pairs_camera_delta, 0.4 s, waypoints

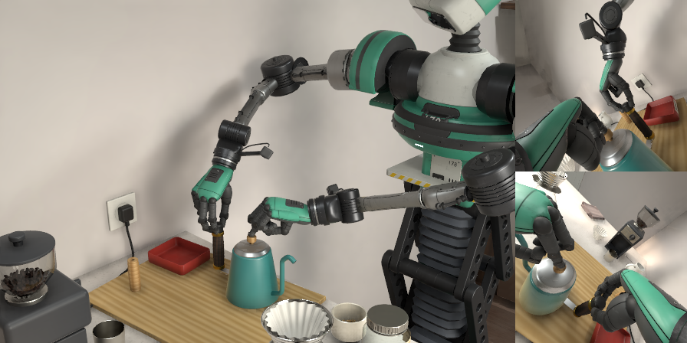R -94 126 1468, 2 93 37, -53 33 -78, 17, tips 17 32 124, 23 64 125, 6 64 125, -10 40 61, -21 40 55. L -6 139 1398, -64 70 32, 76 62 19, 0, tips 21 -44 80, 17 -51 125, 6 -44 75, -10 -40 66, -22 -39 60. Base. Camera 811, -1 -93 -37

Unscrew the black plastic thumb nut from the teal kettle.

R: position x=-5 y=+0 z=-1 rotation rx=-1.2 ry=-34.5 rz=-13.6 grip=-15 thumb thumb_x=-1 thumb_y=+13 thumb_z=-4 index index_x=-1 index_y=-8 index_z=-3 middle middle_x=+0 middle_y=-7 middle_z=-3 ring ring_x=+0 ring_y=+0 ring_z=-3 little little_x=+0 little_y=+0 little_z=-3 | L: position x=-1 y=+7 z=+2 rotation rx=-0.1 ry=+0.1 rz=-0.6 thumb thumb_x=+0 thumb_y=-1 thumb_z=+0 index index_x=+0 index_y=+0 index_z=-1 middle middle_x=+0 middle_y=+0 middle_z=+1 ring ring_x=+0 ring_y=+0 ring_z=+1 little little_x=+0 little_y=+0 little_z=+0 | base forward=+0 left=+0 turn_left=+0.0
